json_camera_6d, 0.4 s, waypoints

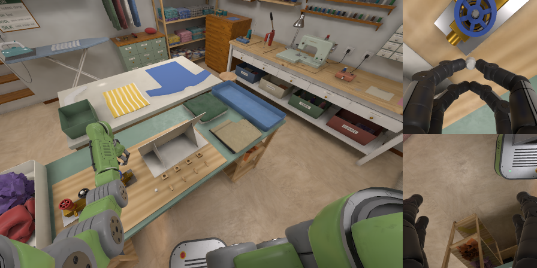R 486 396 535, 0 65 76, -99 8 -7, 126, tips 18 -74 147, 18 74 147, -18 74 147, -18 -74 147. L -444 150 832, 0 65 76, -100 -7 6, 11, tips 18 14 146, 18 -13 147, -18 -6 146, -18 6 146. Base. Camera 850, 0 -65 -76
{"right": {"position": [0.486, 0.396, 0.535], "rotation": [0.101, 0.757, -0.646, -0.995, 0.077, -0.066], "gripper": 0.126, "thumb": [0.018, -0.074, 0.147], "index": [0.018, 0.074, 0.147], "middle": [-0.018, 0.074, 0.147], "ring": [-0.018, -0.074, 0.147]}, "left": {"position": [-0.444, 0.150, 0.832], "rotation": [-0.096, 0.760, -0.642, -0.995, -0.074, 0.061], "gripper": 0.011, "thumb": [0.018, 0.014, 0.146], "index": [0.018, -0.013, 0.147], "middle": [-0.018, -0.006, 0.146], "ring": [-0.018, 0.006, 0.146]}, "base": [0.000, 0.000, 0.000]}

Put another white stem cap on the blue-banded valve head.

{"right": {"position": [0.487, 0.397, 0.534], "rotation": [0.101, 0.758, -0.645, -0.995, 0.077, -0.066], "gripper": 0.126, "thumb": [0.018, -0.074, 0.147], "index": [0.018, 0.074, 0.147], "middle": [-0.018, 0.074, 0.147], "ring": [-0.018, -0.074, 0.147]}, "left": {"position": [-0.457, 0.157, 0.790], "rotation": [-0.096, 0.760, -0.643, -0.995, -0.074, 0.061], "gripper": 0.000, "thumb": [0.018, 0.007, 0.144], "index": [0.018, -0.001, 0.142], "middle": [-0.018, 0.003, 0.142], "ring": [-0.018, -0.003, 0.142]}, "base": [0.000, 0.000, 0.000]}
